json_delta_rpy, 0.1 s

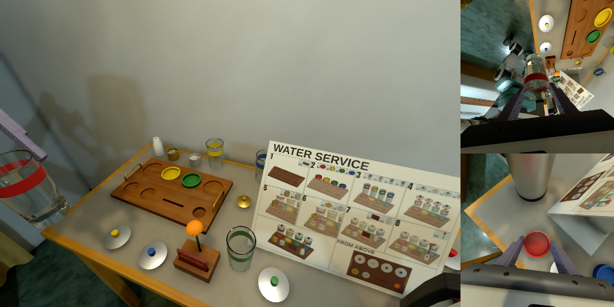R 162 -585 41, -1 36 -93, 100 4 0, 71. L 443 247 352, -36 -52 -78, 82 -57 -1, 67. Base. Head -14 38. Camera 154 -21 548, 77 -19 -61, -24 -97 0

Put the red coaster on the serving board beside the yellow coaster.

{"right": {"position": {"x": 1.2, "y": 2.5, "z": 22.0}, "rotation": {"roll": 0.0, "pitch": 0.0, "yaw": -0.2}, "grip": 0.47}, "left": {"grip": 0.44}}
